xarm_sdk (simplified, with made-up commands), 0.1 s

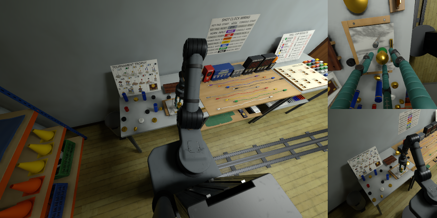R 505 -146 855, 0 0 -100, -83 -56 0, 56. Base. Head -17 56. Camera 8 148 1613, 53 -16 -83, -29 -96 0
arm.set_servo_cartesian([505.1, -145.8, 854.8, 179.9, -0.1, -55.9])
arm.set_gripper_position(371)
base.move(0.0, 0.0, 0.0)
head.move(-17.0, 56.2)

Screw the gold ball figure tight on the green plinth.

arm.set_servo_cartesian([505.4, -145.6, 852.0, 180.1, -0.3, -56.0])
arm.set_gripper_position(229)
